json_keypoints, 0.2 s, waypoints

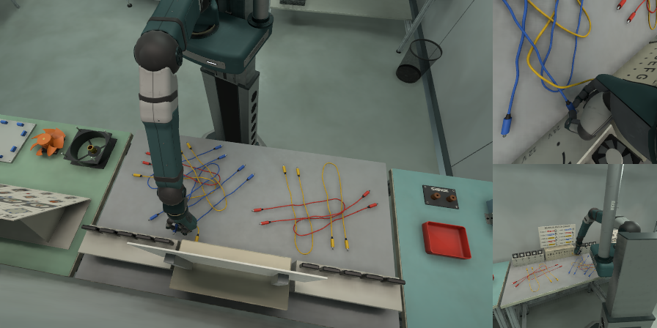R 647 215 43, 55 -41 -73, -23 76 -61, 2, tips 17 33 108, 19 54 110, 7 45 63. Base. Camera 683 533 943, -38 -22 -90, -48 88 -1
{"arm": {"points": [581.0, 264.3, 130.4, 649.5, 206.5, 49.8, 644.4, 223.3, 36.4], "thumb": [16.9, 32.7, 108.1], "index": [18.6, 54.1, 109.9], "middle": [6.6, 45.4, 62.6]}, "base": [0.0, 0.0, 0.000]}

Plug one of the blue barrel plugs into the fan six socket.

{"arm": {"points": [581.2, 265.6, 129.1, 649.7, 208.6, 48.0, 645.0, 223.8, 35.9], "thumb": [17.9, 41.7, 102.1], "index": [20.6, 43.1, 102.9]}, "base": [-0.3, 0.0, 0.000]}
